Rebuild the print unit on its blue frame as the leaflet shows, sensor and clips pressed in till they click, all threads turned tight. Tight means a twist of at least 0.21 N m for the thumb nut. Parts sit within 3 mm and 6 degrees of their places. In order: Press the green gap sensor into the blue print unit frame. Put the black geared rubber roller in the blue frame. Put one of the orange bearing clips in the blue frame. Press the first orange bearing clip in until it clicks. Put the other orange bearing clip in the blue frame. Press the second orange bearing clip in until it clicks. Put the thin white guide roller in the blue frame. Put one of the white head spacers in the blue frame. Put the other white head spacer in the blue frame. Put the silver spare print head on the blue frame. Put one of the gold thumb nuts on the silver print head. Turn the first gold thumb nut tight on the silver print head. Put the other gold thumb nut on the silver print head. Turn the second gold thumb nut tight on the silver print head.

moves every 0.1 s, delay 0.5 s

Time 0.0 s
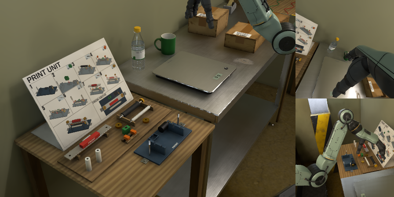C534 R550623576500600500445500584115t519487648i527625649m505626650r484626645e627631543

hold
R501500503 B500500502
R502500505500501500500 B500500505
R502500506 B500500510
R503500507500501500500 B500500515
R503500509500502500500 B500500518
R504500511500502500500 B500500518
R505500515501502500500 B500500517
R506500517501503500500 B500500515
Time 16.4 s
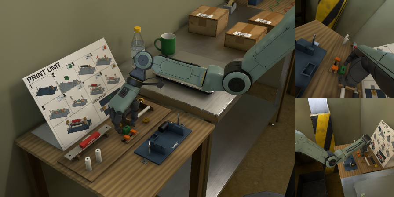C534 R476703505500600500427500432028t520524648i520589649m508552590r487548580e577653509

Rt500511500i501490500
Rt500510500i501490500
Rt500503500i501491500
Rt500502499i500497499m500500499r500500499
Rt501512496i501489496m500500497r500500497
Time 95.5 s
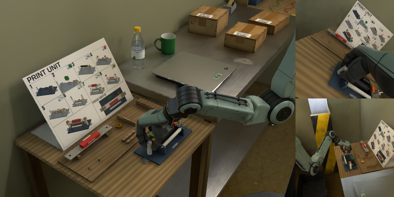C534 R499698473497600500419498559010t520541648i531571650m507568649r486552567e606667485

R451498512500500499500t500491500i500509500m500509500
R451499512t500491500i500509500m500509500r500500502
R451499512
R452500511500500501500
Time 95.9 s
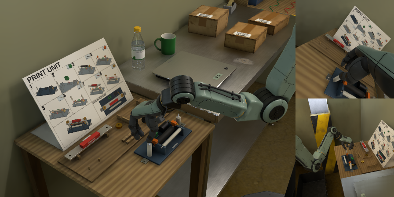C534 R492688475497600500419498559022t520535649i531577650m508576649r487549574e597663484

R456502511500500500500
R461503510
R467506508
R475511505
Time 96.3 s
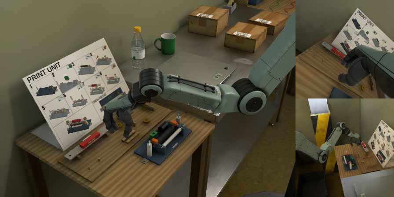C534 R470687481500600500419500559038t520528648i531585650m508585649r487549579e578653483

R484512503
hold
R499502500
R501501500
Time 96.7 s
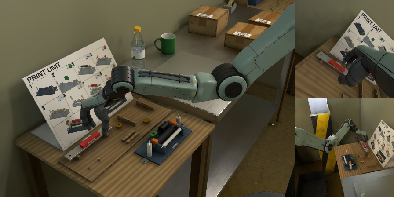C534 R450687486501600500419501559044t520525648i531587650m508588649r487549579e561639484

hold
hold
R500508499
R501516499500501500500
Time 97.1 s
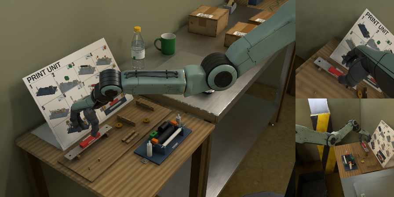C534 R442691487501600500419501559044t520525648i531587650m508588649r487549579e554632484

R501518500
R500516500
R500513500
R500510500
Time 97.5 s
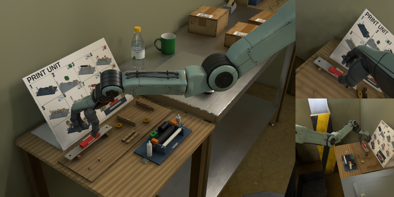C534 R442691487500600500419500559044t520525648i531587650m508588649r487549579e555632484

R500506500
hold
hold
Rt500502500i500499500m500499500
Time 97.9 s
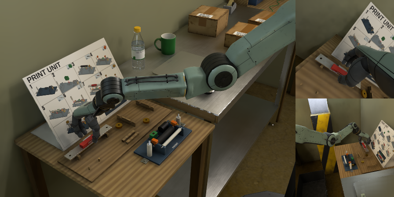C534 R443699487500600500420500560044t520525648i531587650m508588649r487549579e554631484

Rt500505500i500496500m500495500
Rt500509500i500493500m500492500
Rt500511500i500490500m500490500
Rt500510500i500489500m500490500
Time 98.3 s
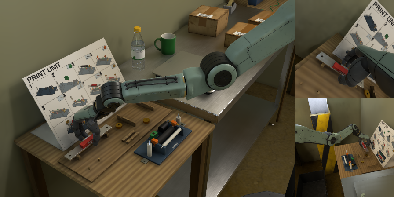C534 R442702487500600500420500560044t520525648i531587650m508588649r487549579e554631484

Rt500503499i500500499m500499499
Rt501513496i499497498m499496497r500500497
Rt502522492i498493497m499492495
Rt502522493r500500496
Rt502522493i499488497m500488496r500500497
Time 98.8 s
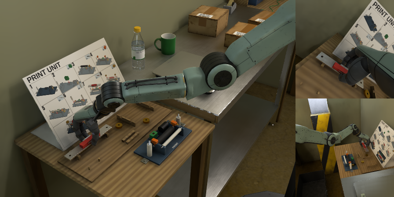C534 R443702487500600500420500560029t520532649i531580650m508580650r487549579e554631484

Rm500487496r500500497
R500500500r500500497
Rr500501497
R500499500
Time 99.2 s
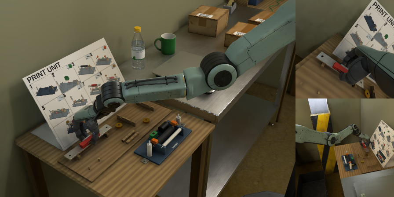C534 R443702487500600500420500560026t520535648i530580649m508580649r487549577e554631484

R501489500r500501497
R502477500
R509472501r500501497
R517472501
